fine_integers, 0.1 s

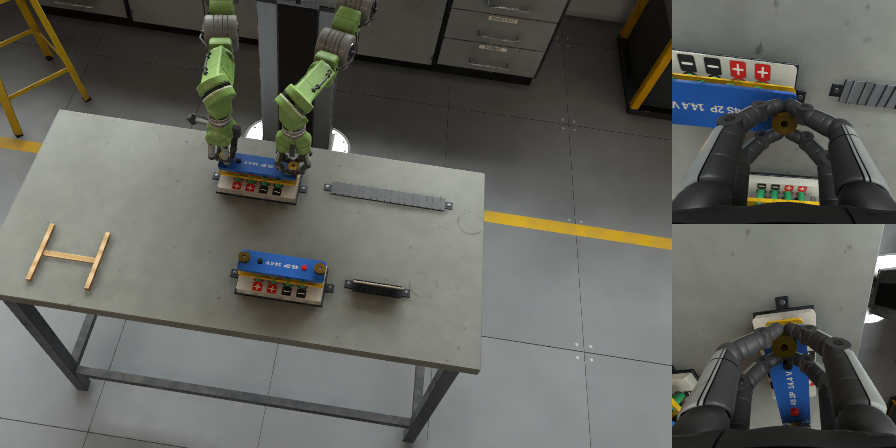R 552 -91 104, 0 0 -100, -100 9 0, 0, tips 19 -8 146, 18 8 146, -18 9 146, -18 -7 146. L 549 100 104, 0 0 -100, -10 99 0, 0, tips 19 7 145, 18 -7 145, -18 -7 145, -18 8 145. Base. Camera 1629 290 1548, -54 -3 -84, -15 99 6
55227,-9130,10438,-21179,23183,-34,0,1883,-782,14605,1842,759,14579,-1842,867,14606,-1842,-710,14581,54946,9975,10375,1609,-31343,15,0,1907,653,14485,1842,-702,14511,-1842,-671,14453,-1842,850,14500,0,0,0

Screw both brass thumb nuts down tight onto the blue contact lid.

55164,-9031,10457,-15089,27557,-35,0,1835,-672,14572,1842,573,14502,-1842,805,14534,-1842,-523,14540,54937,9961,10506,-5886,-30838,55,0,1827,56,14186,1842,335,14022,-1842,114,14066,-1842,-99,14049,-5,8,2
